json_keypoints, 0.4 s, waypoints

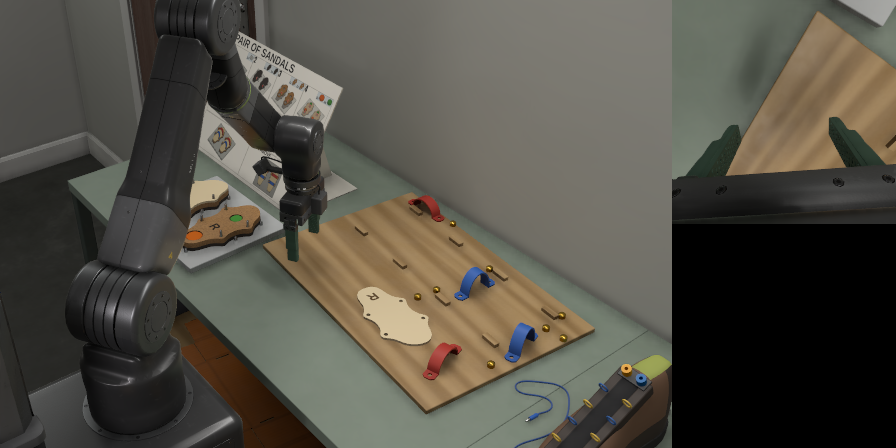R 521 211 79, 0 0 -100, 86 52 0, 92. Base. Camera -298 -968 1071, 50 66 -55, 79 -61 -1
{"arm": {"points": [521.5, 210.2, 199.2, 473.5, 182.0, 79.2, 569.2, 239.4, 79.3]}, "base": [0.0, 0.0, 0.000]}

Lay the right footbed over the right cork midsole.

{"arm": {"points": [547.8, 63.8, 198.7, 492.1, 61.8, 78.7, 603.6, 66.4, 78.7]}, "base": [-0.1, 0.2, 0.000]}
